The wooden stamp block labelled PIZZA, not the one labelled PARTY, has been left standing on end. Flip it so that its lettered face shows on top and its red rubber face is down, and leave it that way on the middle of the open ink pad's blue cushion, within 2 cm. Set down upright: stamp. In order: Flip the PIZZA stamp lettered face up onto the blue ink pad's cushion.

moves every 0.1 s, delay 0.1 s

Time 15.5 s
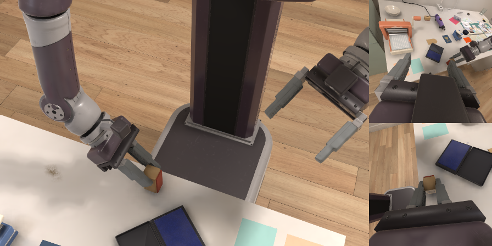C553 R483691362567570473462500407027e450583396 L541638349432549446434489574094e582541379

R499489501500500500490
R500479501
R500473502
R501474502
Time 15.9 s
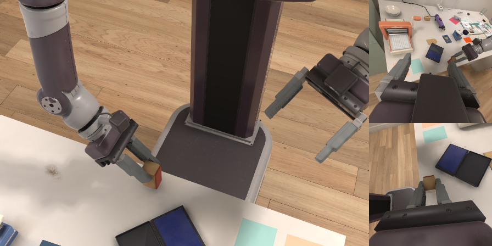C553 R483685362566570472462500408027e450579397 L541638349432549446434489574094e582541379

R500483501
R500493501
hold
hold
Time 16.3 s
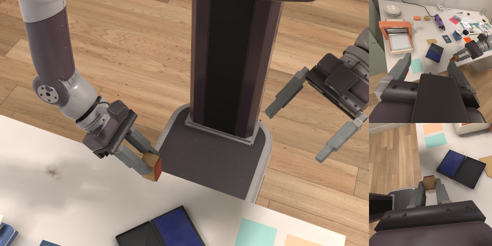C553 R483680362567570473462500408027e450572397 L541638349432549446434489574094e582541379

R500498499496497501500
R501496497491493504500
R503495495487489506500
R504495494484487508500
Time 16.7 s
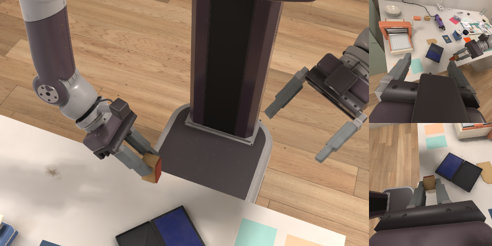C553 R483679361566570471468491406027e451572398 L541638349432549446434489574094e582541379

R505495493481485509500
R505495491480484510500
R505496490479483511500e507499500
R505497491479483511500e507499499
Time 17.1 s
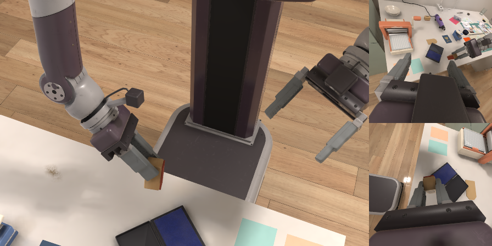C553 R485677357563570467493463408027e454571399 L541638349432549446434489574094e582541379

R505498491480484512500
R505498490480484512500
R505498490481483513500
R505499491481483513500
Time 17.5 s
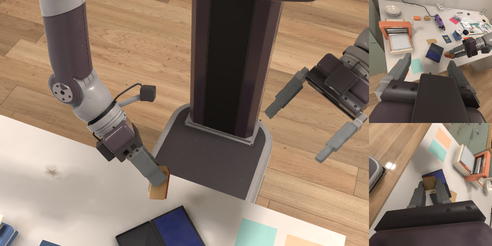C553 R488677352560570461523439424027e457570399 L541638349432549446434489574094e582541379

R505500491481483513500
R505500490481483514500
R505501490482483515500
R505501491482483515500
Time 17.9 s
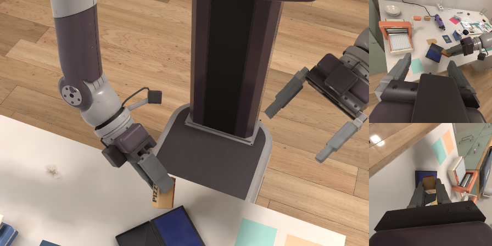C553 R490677348556571457552429453027e461572400 L541638349432549446434489574094e582541379

R504501491482483515500
R504502491483483515500
R505503492483483516500
R504504492483483516500
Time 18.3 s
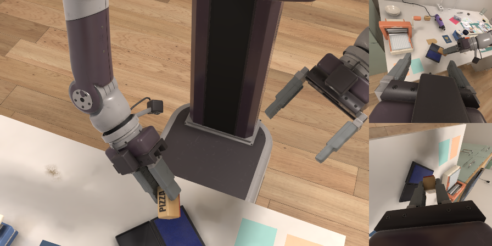C553 R492679343552571452575436487027e465574401 L541638349432549446434489574094e582541379

R504504492484483516500
R504505492484484517500
R504506492484484517500
R503506494485483518500
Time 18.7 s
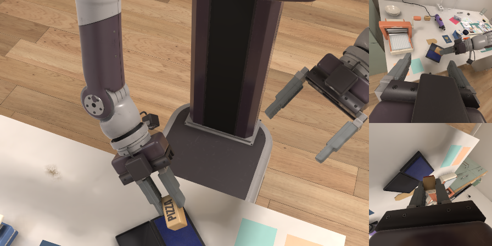C553 R494681340548571449587453516027e468578404 L541638349432549446434489574094e582541379

R502507494485483518500
R502507495486483518500
R502507496488485516500
R501507497490488513500e504509501
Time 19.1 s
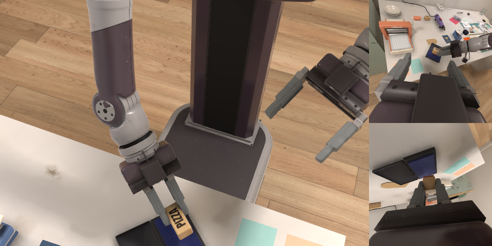C553 R495685337543572445586487549027e471584406 L541638349432549446434489574094e582541379

R501509498494492508500e503511500 Le500500499
R501510498497496504500e502513500 Le500500498
R501507500e501508499
hold
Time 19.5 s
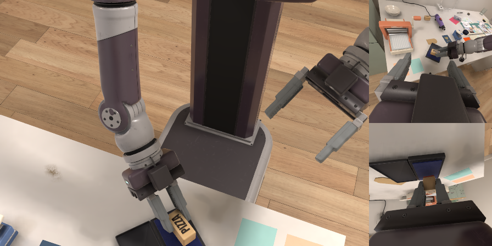C553 R496689335541572444581499558027e472589407 L541638349432549446434489574094e582541379

R499498501
hold
R499499501
R499501501
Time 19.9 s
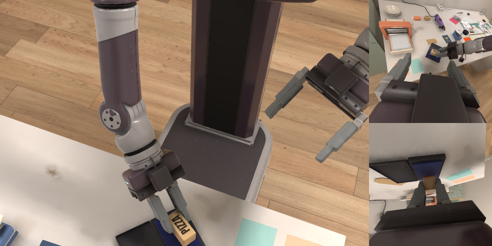C553 R496689335541572444581499558027e472589406 L541638349432549446434489574094e582541379

R498502501499500500500
R497503501
R497504502
R497503501500501501500
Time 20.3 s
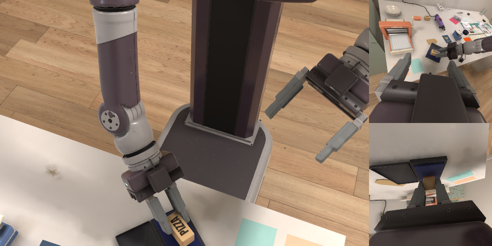C553 R495691335541571443581500558027e472590407 L541638349432549446434489574094e582541379

R498503501
R499503501
R499503501
R499503502
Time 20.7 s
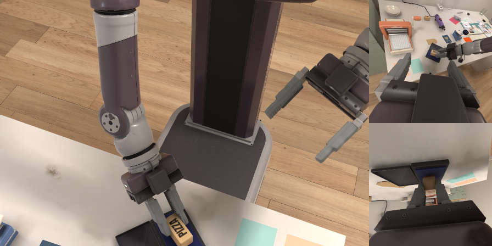C553 R494692335539572443582501557027e472592407 L541638349432549446434489574094e582541379

R499503502
R500502501
R500499501
hold
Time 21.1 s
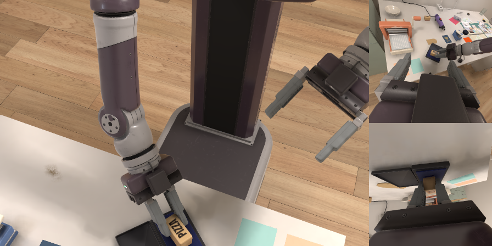C553 R494693335540572443582501557027e472593407 L541638350432549446434489574094e582541379

hold
hold
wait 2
R499499501500500500530
hold
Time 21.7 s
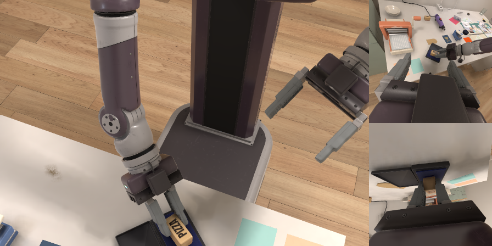C553 R494693335539572443582501557027e472593407 L541638349432549446434489574094e582541379

hold
hold
R498495504499500499515
R496488508
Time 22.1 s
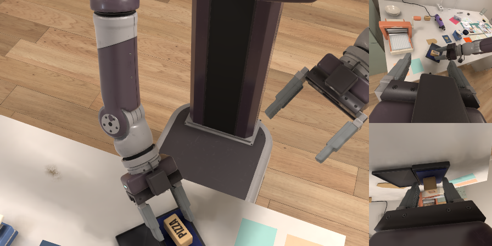C553 R494693335539572443582501557057e472593407 L541638349432549446434489574094e582541379

R491476514500500500507
R486464521
R483455525500500500507
R482453526
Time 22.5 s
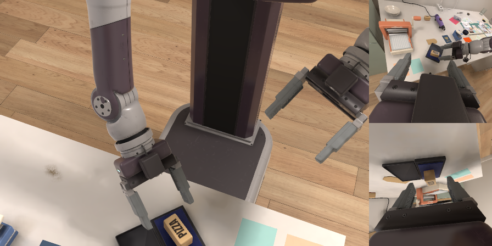C553 R491684341539572442582501557079e470583411 L541638349431549446434489574094e582541379

R484457524500499500508
R487464519
R492476513
R496489506
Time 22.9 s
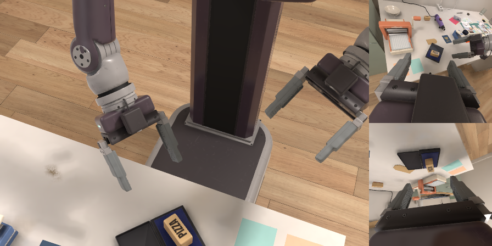C553 R484666350539571442582501557094e466565420 L541638350431549446434489574094e582541379

hold
hold
hold
hold
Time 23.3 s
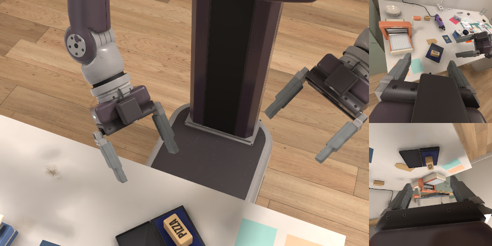C553 R483663351540572443582501558094e465563421 L541638349432549446434489574094e582541379

hold
hold
hold
hold
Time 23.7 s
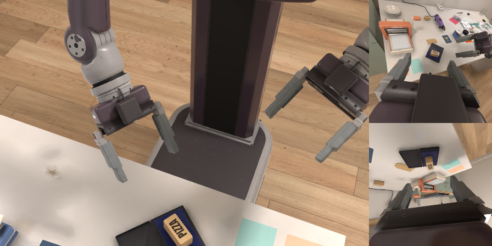C553 R483663351540572443582501558094e465563421 L541638349432549446434489574094e582541379

hold
hold
hold
hold
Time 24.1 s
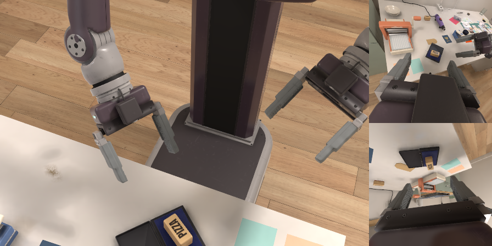C553 R483663351540572443582501558094e465563421 L541638349432549446434489574094e582541379

done
